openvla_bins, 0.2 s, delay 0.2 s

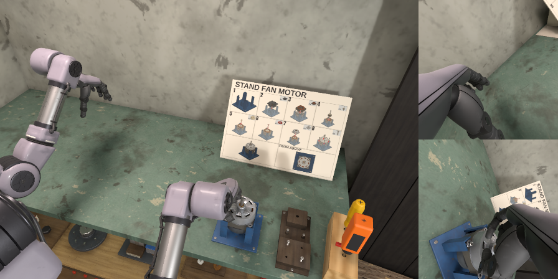R 56 196 835, 40 67 63, -13 -64 76, 8, tips 16 30 108, 22 63 110, 5 44 74, -11 40 66, -27 37 59. L -385 -116 1021, -2 77 64, -44 57 -69, 96, tips 15 12 123, 26 -105 124, 5 -106 125, -16 -106 122, -40 -102 103. Base. Camera 810, 2 -77 -64

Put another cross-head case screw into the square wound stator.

154 144 112 127 145 143 24 128 128 128 128 128 128 128 128 128 128 128 128 128 128 128 128 128 128 128 128 128 255 128 128 128 128 128 128 128 128 128 128 128 128 128 128 128 128 128 128
